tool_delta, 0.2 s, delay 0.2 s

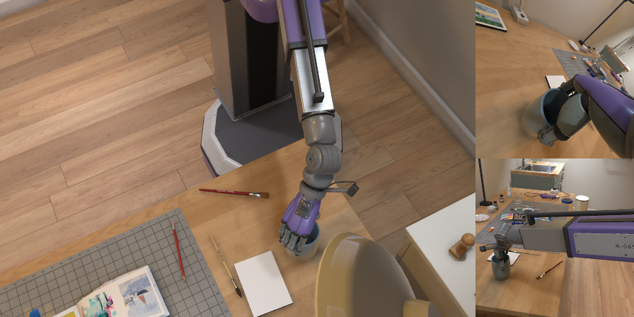R 112 1251 506, 0 100 1, -48 1 -88, 77, tips 15 1 123, 21 95 122, 3 90 123, -12 90 120, -28 89 104. Camera 1337, -4 86 51, 100 4 0

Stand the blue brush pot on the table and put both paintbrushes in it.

R488495472499500500485t502541493i499480502m500491499r500501500l500500500
